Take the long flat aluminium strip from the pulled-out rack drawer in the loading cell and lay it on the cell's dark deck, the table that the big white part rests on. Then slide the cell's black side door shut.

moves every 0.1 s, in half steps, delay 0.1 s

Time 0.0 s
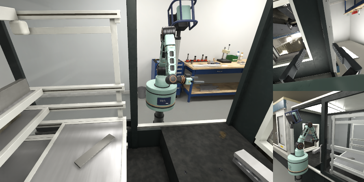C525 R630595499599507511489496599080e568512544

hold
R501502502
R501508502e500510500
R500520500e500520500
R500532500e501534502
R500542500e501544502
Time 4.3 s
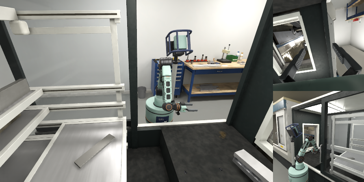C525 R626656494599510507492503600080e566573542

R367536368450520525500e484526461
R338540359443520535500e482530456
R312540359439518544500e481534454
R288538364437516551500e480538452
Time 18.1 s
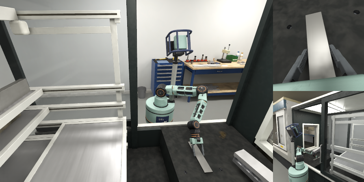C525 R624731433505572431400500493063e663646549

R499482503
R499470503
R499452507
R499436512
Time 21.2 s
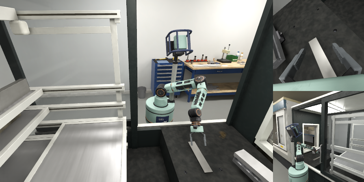C525 R615696429496569428405520526080e658622552

R450418477489538476500e476460496
R445412477487540475500e474458496
R439406477486542474500e472456497
R435400479483544473500
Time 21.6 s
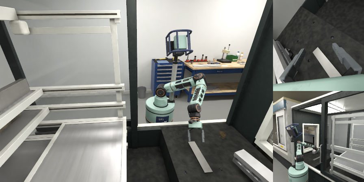C525 R606682425488566426418536544080e654615551

R429396480480546472500
R427390481478544471500e467454500
R435374479479536474500e459442501
R485358476491504489500e446426512
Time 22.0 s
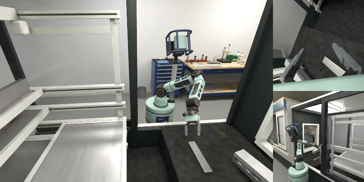C525 R596666422480561423437552558080e648607551

R554348478507462515500e438414524
R602348488518426538500e432410533
R611340502521410554500e424410537
R578338512520408557500
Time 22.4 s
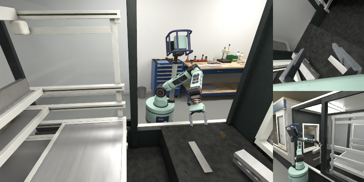C525 R603638418491562422423546544080e638594554

R522356510519422546500
R470384503517440532500
R438408500516454521500
R427416505514462516500e418474461
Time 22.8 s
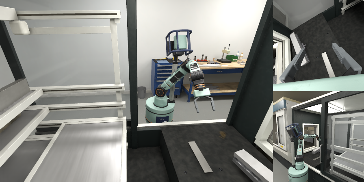C525 R606614419508570429402519508080e623581555

R423414515513464514500e422478465
R419412524510466513500e423480471
R417410534508468514500
R416412543507468515500
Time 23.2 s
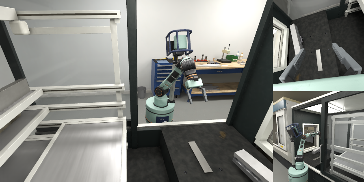C525 R595601421515575436401511490080e609577549

R419412548505470515500
R421416554505472515500
R424420559504474514500
R427424562504476514500
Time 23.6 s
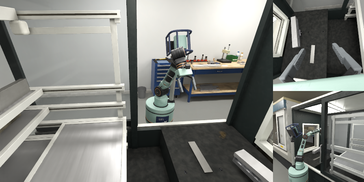C525 R580585429519579442404503472080e596573547

R434428563502478514500
R439434563502480514500
R445440563503482512500
R451446560503484512500
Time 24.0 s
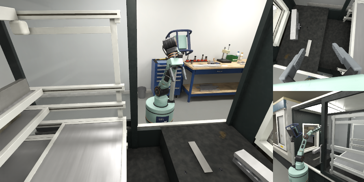C525 R568573440520582446409495459080e587571548

R455454556502486510500
R466460551502488510500
R471464546502490508500
R475472538502492508500
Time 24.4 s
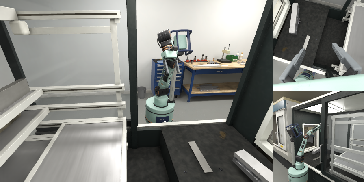C525 R559563451519584449414489450080e581569550

R480478529501494506500
R488486521502496504500
R492490512
hold
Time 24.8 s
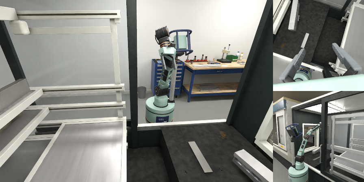C525 R556560456518585450416487448080e578568551

R499498503
hold
hold
hold
hold
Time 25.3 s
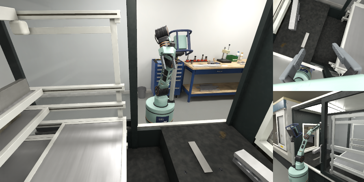C525 R556559456518585451416487447080e577568551

R495494504498500501500
R482472519492498502500
R458438543483496501500
R435396578473492504500
R416364613464488508500e452478557
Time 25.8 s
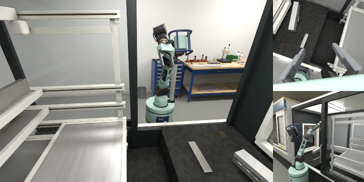C525 R552553460518582446417483447080e576567553

R412342648457486516500e450476573
R418334676452486524500e454476587
R434336697452486531500e459478598
R454352702457488535500e468482598
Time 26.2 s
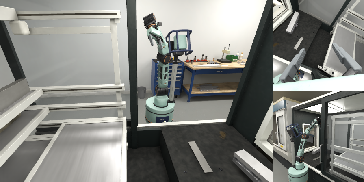C525 R537526486516567428424461448080e567563565

R477376689462490537500e478486591
R495406661470492536500e489490577
R505434621478494530500e496494559
R506462574487496519500e499496536
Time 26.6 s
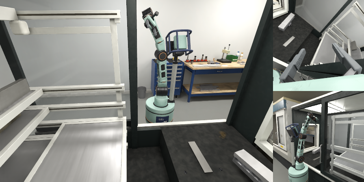C525 R532507515508553416437438454080e562560581

R504482533e499498518
R501494511
hold
hold
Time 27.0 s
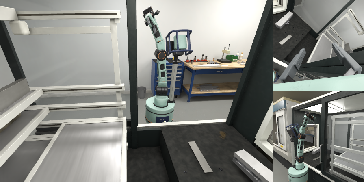C525 R533502525505549413443430457080e562560586

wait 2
R497500503499500498500
R488496512497502497500
R476494524495506494500
R460492538491510489500
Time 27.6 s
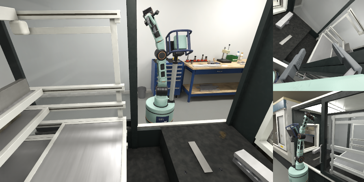C525 R532502525506548413442430457080e562560586

R444494550488514483500
R426498565485516481500e505498555
R412504578483518477500e505500568
R400516585481520473500e505502577
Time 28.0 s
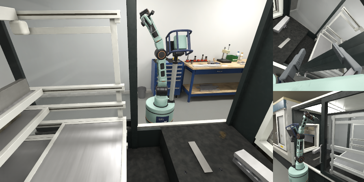C525 R524501533503542409434433467080e563560592

R387532589483522468500e500506581
R376552590484522465500e496510588
R370574590488522464500e492514594
R366600586490520463500e490520597
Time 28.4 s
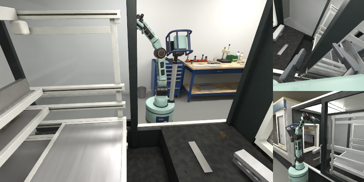C525 R505506548499532405419444482080e563561606

R370624577493518461500e485526602
R380646564497516460500e480534601
R390666548500514462500e476540601
R406682530506510464500e473544598
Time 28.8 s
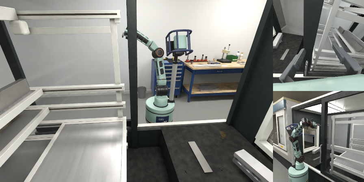C525 R485522560496528404408460493080e560565624

R425692514509506467500e468548594
R445698499511500471500e464552589
R466698487512498474500e461556584
R485692476514494478500e460556576
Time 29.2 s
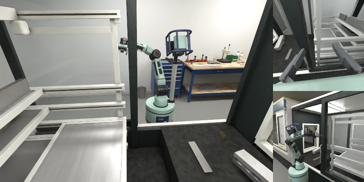C525 R468558565498531405401483496080e555573641

R501680469514492483500e459556569
R516666464514488487500e459556560
R527650463511488491500e462554551
R534632464510488493500e466550542
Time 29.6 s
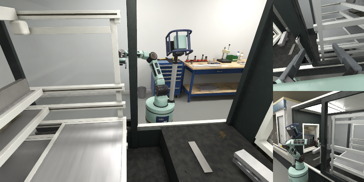C525 R467590560507538408401495490080e547583654

R535612466509488496500e470544536
R535590471507488497500e471538529
R531572477506490499500e477532522
R526552484504492500500e485524516
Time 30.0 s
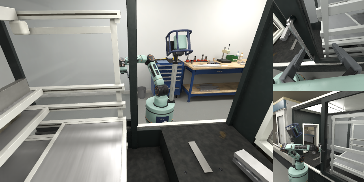C525 R473611554515542411401499483080e541592661

R517532490e491514509
R508516494e495506504
Re498502501
hold
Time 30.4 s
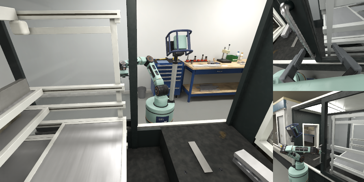C525 R476618552518544412402500479080e539595663

hold
hold
R508498488499500498460
R514498474497500499460
R522498461496500500460
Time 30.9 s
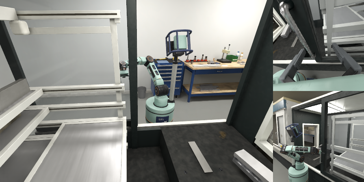C525 R476618551518544412402500479080e539595663

R524498456496500500500
R524498452495500498460
R527498448495500498460
R526498446495500498500
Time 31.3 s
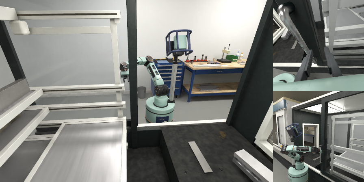C525 R480618545519542411402500479030e538595662

R529498447496500500500
R529498447496500500500
R531500448
R540500457497498499500
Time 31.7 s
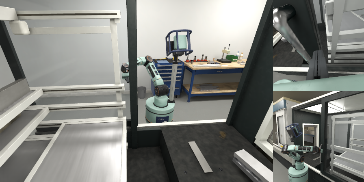C525 R485618534519539410402500479000e536594660

R550500470498496501500
R560498486500492500500
R567498498500490500500
R590494500500484500500
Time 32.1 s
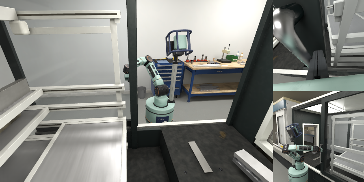C525 R492618529520538410402500478000e536593659

R613492501500482500500
R629488503500478500500e534504522
R639486505501476502500e536504521
R647486505501474502500e532506521
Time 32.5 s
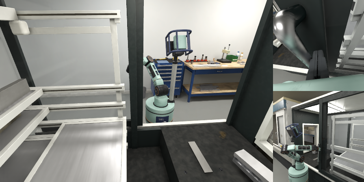C525 R507617529530537412405500468000e539595663

R653486507501472502500e525510521
R653486507500472500500e522512519
R651486508500472500500e516512515
R650486510500472500500
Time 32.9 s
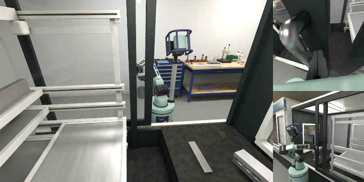C525 R532615531543537418411500454000e544597666

R650486510501474502500
R651488512501474502500
R651488512500474500500
R649490513500474500500
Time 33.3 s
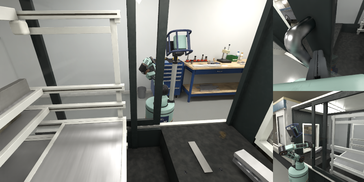C525 R556613532555537425420500440000e545599668

R647490514500476500500
R646492517500476500500
R647490518500476500500e483486482
R647492518500476500500
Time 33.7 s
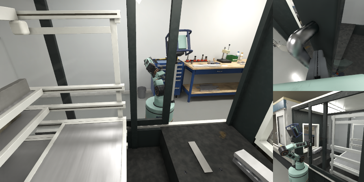C525 R581612533566537434429500429000e542599667

R645490519500478500500
R643492520500478500500
R640492522500478500500
R629492522500478500500
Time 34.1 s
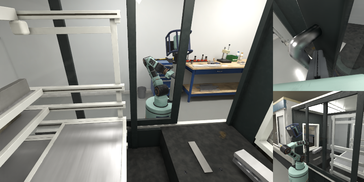C525 R602611535573537443438500422000e538594661

R616492522498480501500
R597492519498484501500e493466451
R579492519498488501500e499470459
R560492516500490500500e501478469
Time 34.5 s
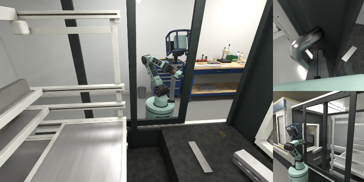C525 R625611537579538452449500414000e534586650

R544492515e498484477
R526492512499494498500e499494487
Re499498498
hold
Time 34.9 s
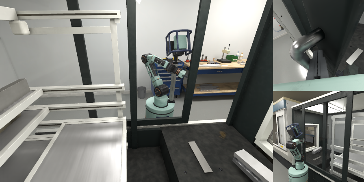C525 R634610538581538456452501412000e534582645

R502494510498500501500
hold
hold
R485492516498502501500
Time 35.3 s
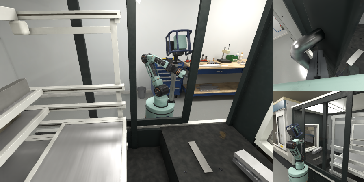C525 R634610538582538456453500412000e534582645

R465492520498504501500
R433490531500508500500
R407490532500512500500
R387494528500516500500
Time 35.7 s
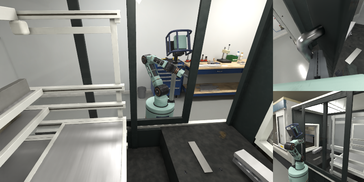C525 R629609541581537454451500413000e534587651

R375494524500520500500
R364498516500524500500
R361502504501526502500
R359506499501528502500e554548555
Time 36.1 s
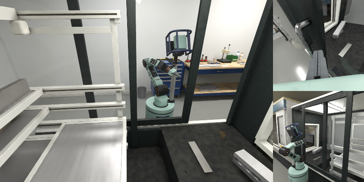C525 R611608545576537447443500418000e538602668

R359506494501528502500
R358506493501530502500
R356506493501530502500
R353508492501530502500
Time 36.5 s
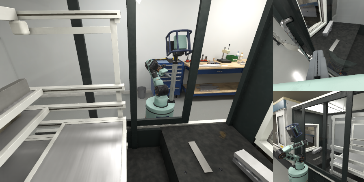C525 R584609545565537434429500430000e546609676

R356508493503530501500
R355508492503530501500e529486500
R353508492501530502500
R353508492501530502500
